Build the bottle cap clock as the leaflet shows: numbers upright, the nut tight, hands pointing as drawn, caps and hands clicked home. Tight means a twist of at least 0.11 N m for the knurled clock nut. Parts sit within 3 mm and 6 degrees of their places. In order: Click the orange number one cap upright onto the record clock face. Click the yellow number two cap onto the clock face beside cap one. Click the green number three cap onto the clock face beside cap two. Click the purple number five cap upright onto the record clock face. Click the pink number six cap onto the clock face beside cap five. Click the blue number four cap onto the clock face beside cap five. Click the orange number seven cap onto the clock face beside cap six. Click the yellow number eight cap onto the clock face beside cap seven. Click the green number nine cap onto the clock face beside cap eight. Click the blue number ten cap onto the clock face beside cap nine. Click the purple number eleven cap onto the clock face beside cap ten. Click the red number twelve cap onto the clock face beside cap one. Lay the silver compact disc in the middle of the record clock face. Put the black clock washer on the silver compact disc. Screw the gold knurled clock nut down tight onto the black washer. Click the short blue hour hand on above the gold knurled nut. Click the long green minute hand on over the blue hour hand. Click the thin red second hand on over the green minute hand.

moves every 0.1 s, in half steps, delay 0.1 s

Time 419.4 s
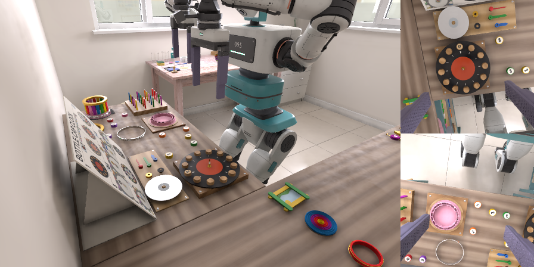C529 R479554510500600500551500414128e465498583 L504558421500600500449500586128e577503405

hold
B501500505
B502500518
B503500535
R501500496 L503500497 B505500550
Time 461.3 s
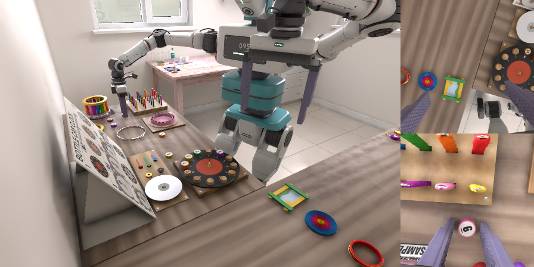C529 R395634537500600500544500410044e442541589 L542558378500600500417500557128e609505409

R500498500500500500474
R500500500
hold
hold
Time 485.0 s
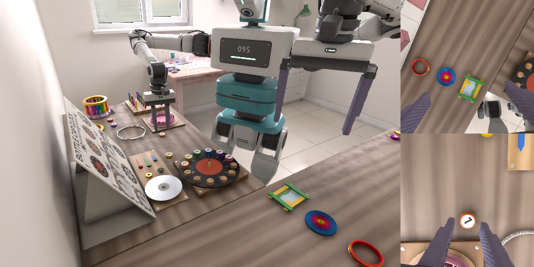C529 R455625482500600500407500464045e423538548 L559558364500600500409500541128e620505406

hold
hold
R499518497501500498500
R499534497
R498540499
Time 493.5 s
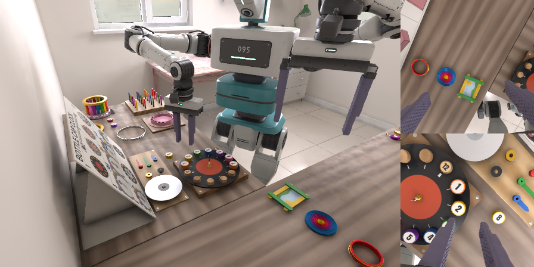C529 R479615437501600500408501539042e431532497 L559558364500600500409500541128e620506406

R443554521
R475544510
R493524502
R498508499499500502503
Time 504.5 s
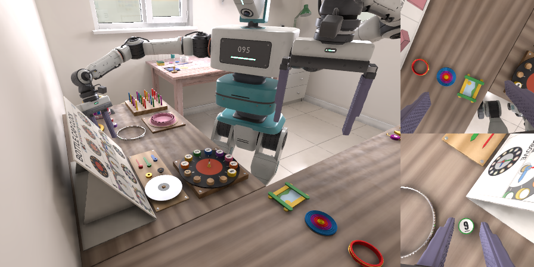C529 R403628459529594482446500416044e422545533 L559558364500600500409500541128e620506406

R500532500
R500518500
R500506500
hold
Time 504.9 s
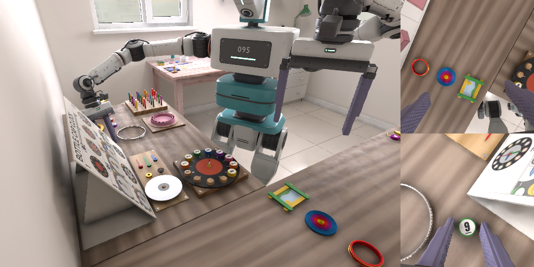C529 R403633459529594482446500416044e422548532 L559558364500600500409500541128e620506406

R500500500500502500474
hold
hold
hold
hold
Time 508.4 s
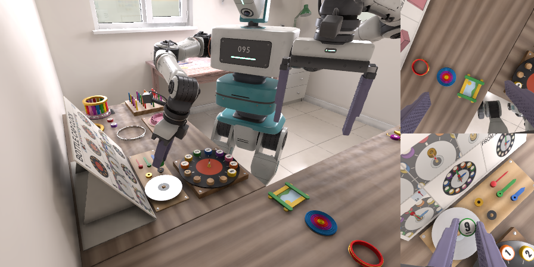C529 R467610398467594512533499594028e468540462 L559558364500600500409500541128e620505406

hold
B500500501
B500500506
R500500500500502500500 B500500515
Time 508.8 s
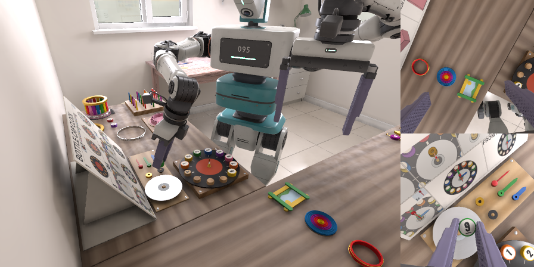C529 R467610397468594511532500595028e468540461 L560558364500600500409500541128e620506406

B500500524
R503500499 L503500499 B500500533
B500500542
L502500501 B500500550
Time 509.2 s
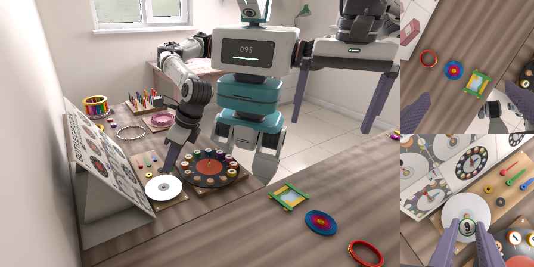C529 R479610388467594508524500597028e474540452 L575558364500600500405500532128e631506413

R503498499 L502500501 B500500557
L502500501 B500500563
R502500501500498500500 B500500568
R500500500 B500500573
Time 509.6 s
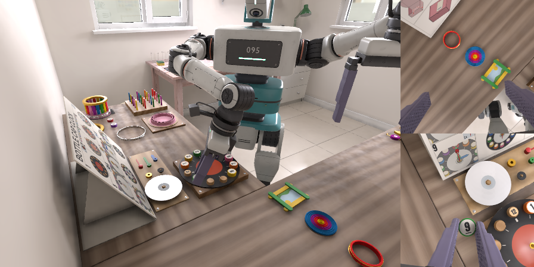C529 R505610376466594502504500600028e488540438 L603558370500600500401500513128e649506429

B500500577
L502500501 B500500579
B500500580
R500500500498500499500 B500500580
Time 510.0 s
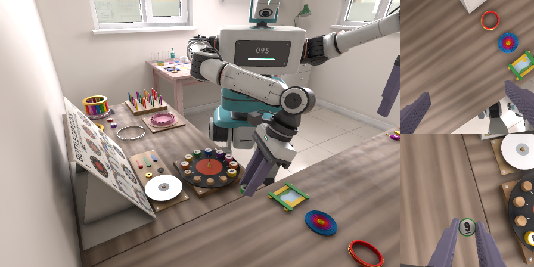C529 R539610367466594494480499598028e508540423 L636558385500600500401500489128e667506453

B500500579
B500500577
B500500575
B500500571
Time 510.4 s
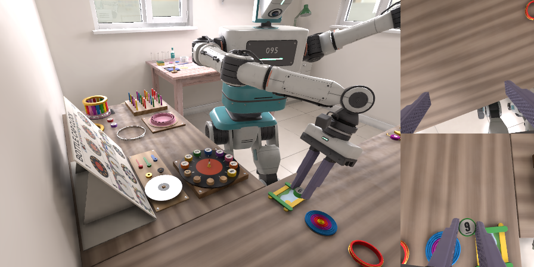C529 R575610367469594485458500591028e531540414 L664558408500600500406500466128e678506480

B500500565
B500500559
L498500499 B500500552
B500500544
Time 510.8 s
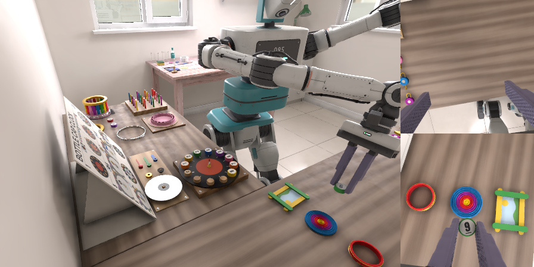C529 R601610372472594480442500581028e549540410 L682558429500600500414500449128e682506503

R498500499 L499500497 B500500536
B500500528
B500500519
R498500499 L498500499 B500500509
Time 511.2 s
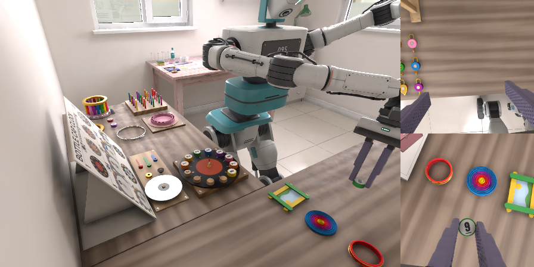C529 R613610376474594477435500576028e557540410 L689558439500600500418500442128e682506512

B495500502
B483500500
L497498501 B468500500
R499496504 B455500500
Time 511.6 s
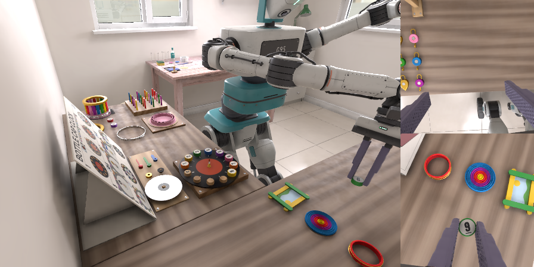C529 R611610382474594478434500575028e555540415 L686559446500600500419500441128e679506520

B447500499
B446500499
B451500500
B462500500
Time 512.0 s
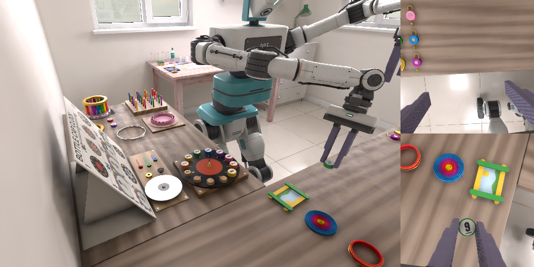C529 R600610400474594477434500575028e546540430 L675558464500600500419500442128e670506534

B477500500
B492500498
B501500490
R501502498502502501500 B503500477
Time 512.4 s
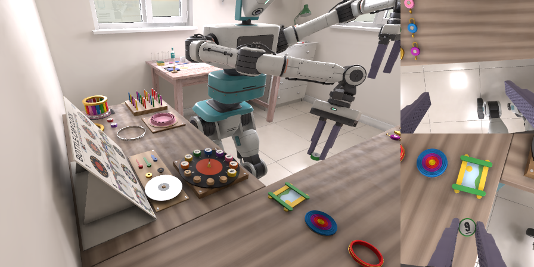C529 R594610407474594477435500576028e539540440 L670558469500600500418500443128e664506543

R498500499 L499500497 B501500462
B499500449
R498500499 B499500440
R498500499 L498500499 B500500433
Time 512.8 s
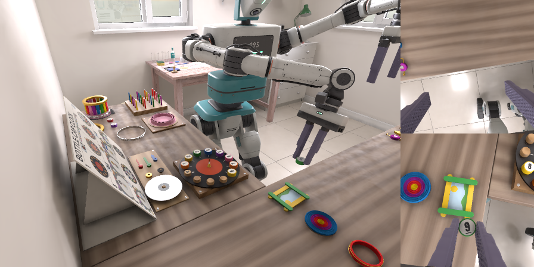C529 R573610400471594482448500585028e524540441 L658558451500600500411500455128e663506524

L499500497 B500500429
R498500499 B500500428
B499500431
R500500500499500502500 B499500437
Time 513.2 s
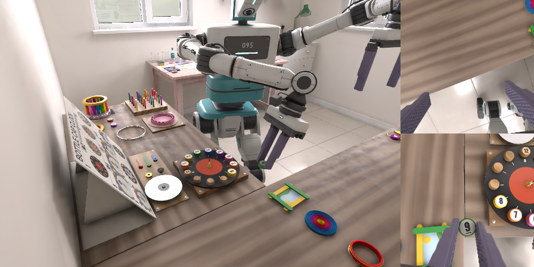C529 R541610396468594489467500594028e502540447 L634558427500600500403500475128e655506498

B500500446
R502500501 L502500501 B501500457
B500500470
R504500501 L504500501 B500500485
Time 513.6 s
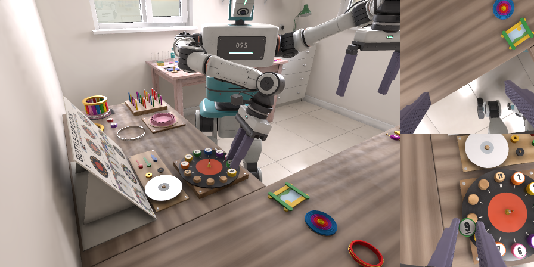C529 R521610397466594493480500598028e489540453 L618558416500600500401500489128e648506483

L505500504
hold
hold
hold
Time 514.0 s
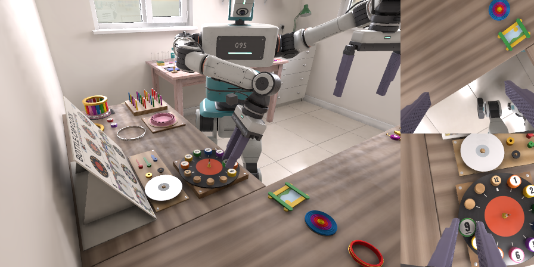C529 R521610398466594493481500598028e489540454 L618559416500600500401500489128e648506483

hold
hold
R497514501
R495528502
R494538504
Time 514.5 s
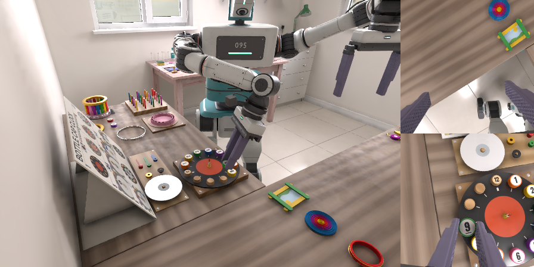C529 R520612398466594493481500598028e489541454 L617558416500600500401500489128e648506483

R493542506
R494540504
R494532504501502498500
R495518502
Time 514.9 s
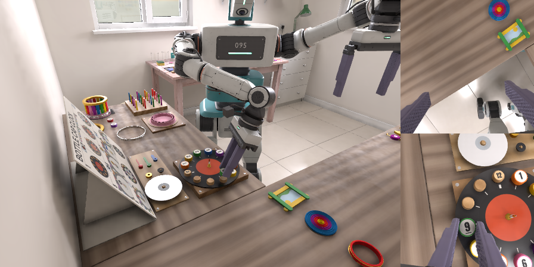C529 R519621399466594494482500598028e487546454 L617558416500600500401500489128e648506483

R498506499
hold
R502500501
hold
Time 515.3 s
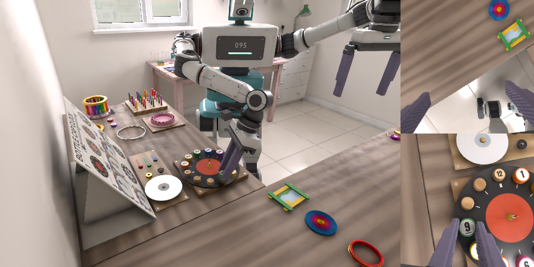C529 R518622399467594494482500598028e487546454 L618558416500600500401500489128e648506483

hold
R500508500500498500500
R502518501
R500522500
R500520500500500500510
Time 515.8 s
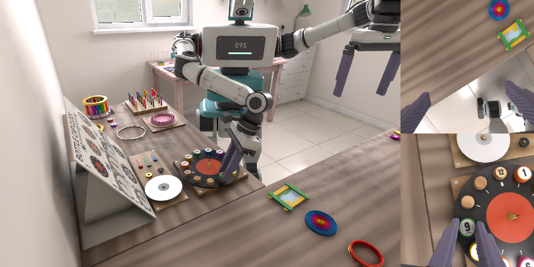C529 R519625399466594494481500598028e487548454 L617558416500600500401500489128e648506483

R500512500498500499506
hold
hold
hold
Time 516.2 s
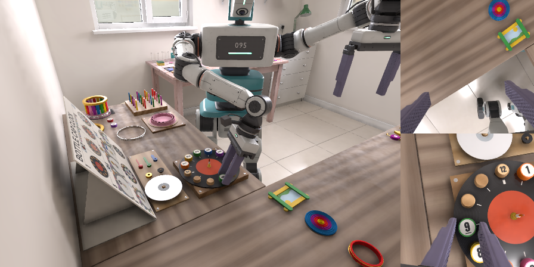C529 R519627399467594493481501598035e487549454 L617558416500600500401500489128e648506483

hold
R500498500501500498500
R500490500505500482500
R500484500507500464500
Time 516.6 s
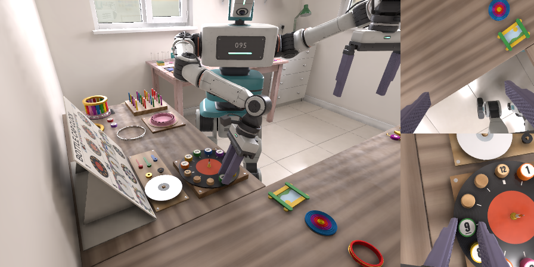C529 R519626399472596494481500598034e484548453 L618559416500600500401500489128e648506483

R500486500509500454500
R502492501508500456482
R502496501506500474500
hold
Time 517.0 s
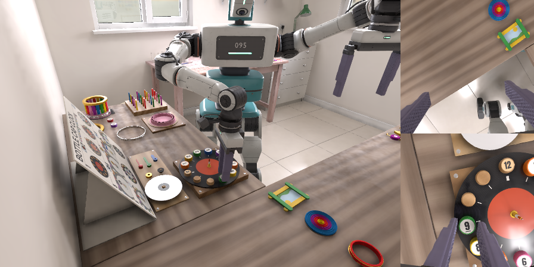C529 R519623399499600500481500598034e468549454 L617558416500600500401500489128e648506483

R500500500501500498500
hold
hold
hold
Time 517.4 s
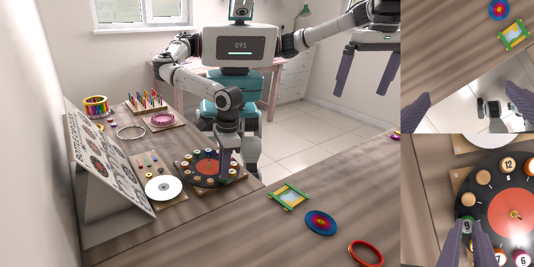C529 R519623399500600500481500598016e468549454 L617558416500600500401500489128e648506483

R502506501
R500512500
R500520500
R500524500
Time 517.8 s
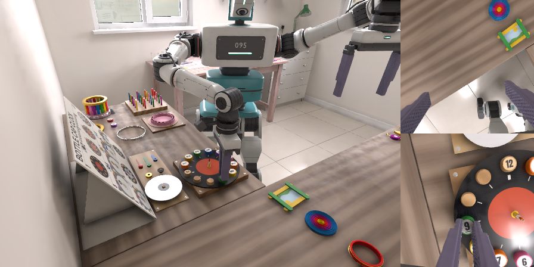C529 R519625399500600500481500598016e468550454 L617558416500600500401500489128e648506483

R500530500
R500536500
hold
hold
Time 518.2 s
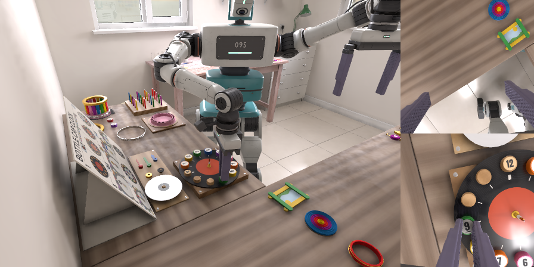C529 R519625399500600499481501598016e469550454 L617558416500600500401500489128e648506483

hold
R500522500
R500506500
R499488502500498500500
R494468504500492500500
